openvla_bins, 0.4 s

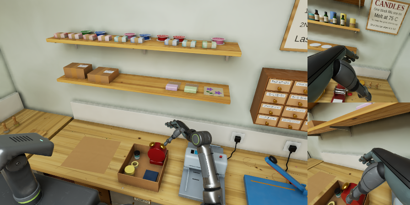R 77 180 1120, -70 44 56, 12 -70 70, 114, tips 18 -13 147, 25 124 148, 5 125 149, -15 125 145, -33 123 122. L -884 -98 965, -23 21 95, 97 17 19, 114, tips 18 13 147, 25 -124 148, 5 -124 149, -15 -125 145, -33 -123 122. Camera 962, 0 -87 -50

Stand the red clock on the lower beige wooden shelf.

126 147 141 131 135 139 255 128 128 128 128 128 128 128 128 128 128 128 128 128 128 128 128 128 128 128 128 128 255 128 128 128 128 128 128 128 128 128 128 128 128 128 128 128
